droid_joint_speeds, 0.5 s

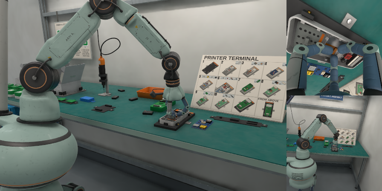R joints 51 32 100 23 38 -68, 328 -402 822, 14 0 -99, 99 -1 14, 13, tips 0 -11 132, 14 8 132, -14 8 132. Torso joints 191. Base. Camera -538 -808 1172, 81 54 -25, 54 -84 -4

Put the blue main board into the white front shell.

[0.02, -0.12, -0.03, -0.06, 0.15, 0.07, 0.90, 0.000, -0.008, 0.000, 0.002, 0.000, 0.000, 0.000, 0.000, 0.000, 0.000, 0.000, 0.000, 0.000]
